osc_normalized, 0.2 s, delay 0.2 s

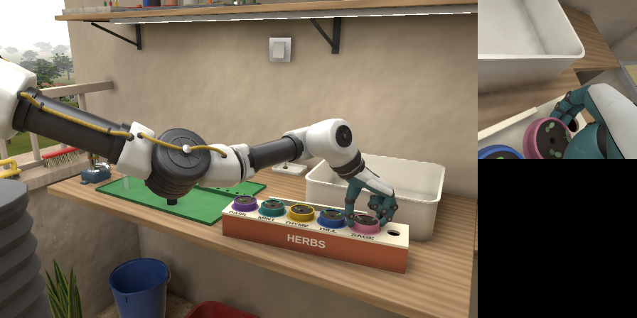R 411 -774 85, -2 -1 -100, 46 -89 0, 52, tips 15 10 124, 24 77 125, 6 78 125, -10 43 56, -22 42 51. Base. Camera -394 -735 479, 90 29 -31, 30 -95 -1

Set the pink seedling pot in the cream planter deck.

[0.000, 0.000, 0.000, 0.000, 0.000, 0.000, -0.23, 0.000, -0.030, 0.001, 0.001, 0.034, 0.001, 0.000, 0.027, -0.003, 0.000, 0.000, 0.000, 0.000, 0.000, 0.000, 0.000, 0.000, 0.000]
